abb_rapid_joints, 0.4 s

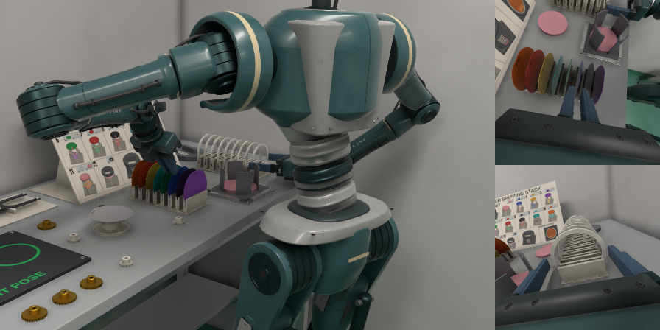R joints 18 62 -73 104 -87 -43 -40, 450 -240 53, 93 35 -8, 35 -94 0, 110. L joints 56 63 -79 125 -107 47 -10, 379 126 110, 20 -56 -80, -94 -35 1, 12. Torso joints 485. Base. Camera -782 848 533, 74 -61 -29, -63 -77 4
T_ROB_R: MoveAbsJ [18.2,62.0,-73.4,104.1,-86.6,-43.2,-39.5], vmax, fine, tool0;
T_ROB_R: g_MoveTo 110.0;
T_ROB_L: MoveAbsJ [55.5,62.9,-78.9,124.9,-107.3,46.7,-10.3], vmax, fine, tool0;
T_ROB_L: g_MoveTo 12.2;
Set_torso [485.2];
Set_base [0.0,0.0,0.0];

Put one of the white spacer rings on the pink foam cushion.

T_ROB_R: MoveAbsJ [18.1,61.8,-73.2,103.6,-86.3,-43.3,-39.7], vmax, fine, tool0;
T_ROB_L: MoveAbsJ [53.8,59.7,-79.8,122.3,-110.5,45.6,-9.4], vmax, fine, tool0;
Set_base [-0.1,0.0,0.0];
